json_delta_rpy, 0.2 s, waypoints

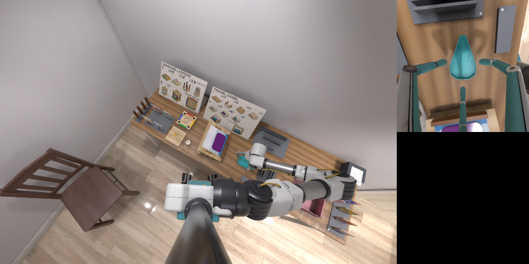R 280 -337 48, 0 1 -100, -48 88 0, 95, tips 0 -53 200, 47 27 200, -46 27 200. Base. Camera 28 -8 1235, 36 3 -93, 6 -100 -1

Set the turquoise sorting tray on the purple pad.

{"arm": {"position": {"x": 0.3, "y": 0.9, "z": -21.8}, "rotation": {"roll": 0.0, "pitch": -0.1, "yaw": 0.0}, "thumb": {"thumb_x": 0.0, "thumb_y": -0.3, "thumb_z": -0.6}, "index": {"index_x": -0.4, "index_y": -0.1, "index_z": 0.0}, "middle": {"middle_x": 0.4, "middle_y": -0.1, "middle_z": 0.0}}, "base": {"forward": -0.2, "left": 0.2, "turn_left": 0.0}}
